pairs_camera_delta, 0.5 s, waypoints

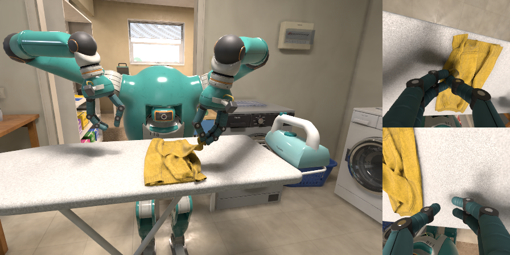R -254 -11 670, 21 93 31, -96 25 -9, 20, tips 0 -19 145, 12 18 146, -12 18 146. L 41 27 599, -21 90 37, -92 -6 -39, 0, tips 0 7 146, 12 -4 147, -12 -3 146. Camera 1165, 2 -96 -28

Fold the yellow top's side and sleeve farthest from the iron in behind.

R: position x=+0 y=+0 z=+0 grip=+1 thumb thumb_x=+0 thumb_y=-1 thumb_z=+0 index index_x=+0 index_y=+0 index_z=+0 middle middle_x=+0 middle_y=+1 middle_z=+0 | L: position x=-35 y=-1 z=-25 rotation rx=+5.5 ry=-19.1 rz=-7.4 thumb thumb_x=+0 thumb_y=-28 thumb_z=-17 index index_x=+0 index_y=+22 index_z=-13 middle middle_x=+0 middle_y=+19 middle_z=-11
